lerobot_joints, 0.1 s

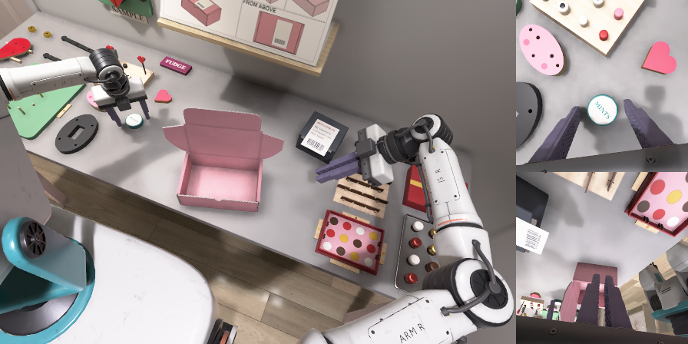R joints 80 52 -83 66 -56 88 -93, 505 -259 948, -17 61 -77, -96 -26 0, 9. L joints 74 48 -89 80 -111 76 -102, 560 346 824, 15 14 -98, 67 -74 0, 76. Torso joints 375. Base. Camera 90 -191 1601, 48 11 -87, 34 -94 7
{"right_j1.pos": 79.9, "right_j2.pos": 51.7, "right_j3.pos": -82.8, "right_j4.pos": 66.4, "right_j5.pos": -55.9, "right_j6.pos": 88.3, "right_j7.pos": -92.6, "right_grip.pos": 7, "left_j1.pos": 74.5, "left_j2.pos": 47.5, "left_j3.pos": -88.7, "left_j4.pos": 80.5, "left_j5.pos": -110.7, "left_j6.pos": 75.8, "left_j7.pos": -101.7, "left_grip.pos": 59, "t1.pos": 375.2, "forward.pos": 0.0, "left.pos": 0.0, "turn_left.pos": 0.0}

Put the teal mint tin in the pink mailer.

{"right_j1.pos": 79.9, "right_j2.pos": 51.7, "right_j3.pos": -82.8, "right_j4.pos": 66.4, "right_j5.pos": -55.8, "right_j6.pos": 88.3, "right_j7.pos": -92.6, "right_grip.pos": 8, "left_j1.pos": 73.7, "left_j2.pos": 47.3, "left_j3.pos": -88.9, "left_j4.pos": 79.7, "left_j5.pos": -111.2, "left_j6.pos": 74.7, "left_j7.pos": -101.9, "left_grip.pos": 59, "t1.pos": 375.3, "forward.pos": 0.0, "left.pos": 0.0, "turn_left.pos": 0.0}
